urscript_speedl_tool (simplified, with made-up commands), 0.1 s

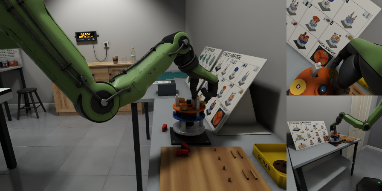R 190 218 663, -2 99 10, 99 0 16, 9, tips 10 30 124, 19 63 125, 6 44 76, -10 40 68. Base. Camera 352, -1 27 96, 100 5 0

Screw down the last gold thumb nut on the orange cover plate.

speedl(in_tool([0.000, 0.000, 0.000, 0.00, 0.00, 0.00]), a=5)
rq_move(255)
set_thumb([-0.022, -0.106, 0.021])
set_index([-0.020, 0.105, 0.026])
set_middle([0.000, 0.000, 0.000])
set_ring([0.000, 0.000, 0.000])
set_base([0.000, 0.000, 0.00])
